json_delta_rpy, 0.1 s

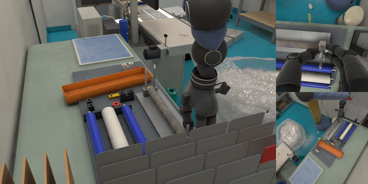R 634 -331 959, 0 -5 -100, 17 98 -5, 15, tips 0 -19 176, 15 18 178, -15 18 178. Base. Camera 1008 55 1442, -39 -74 -54, -88 47 -2

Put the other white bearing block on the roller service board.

{"arm": {"position": {"x": -0.3, "y": 0.0, "z": 15.8}, "grip": 0.00}}
